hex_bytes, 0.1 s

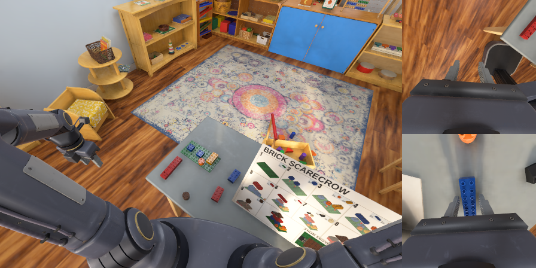R 664 750 57, 0 100 1, 96 0 -28, 45. L -415 580 322, 0 100 0, 98 0 -19, 45. Base. Camera 767, 0 78 62, 100 0 0

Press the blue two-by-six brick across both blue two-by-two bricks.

800800800800800800DA0800800800800800800985800800800
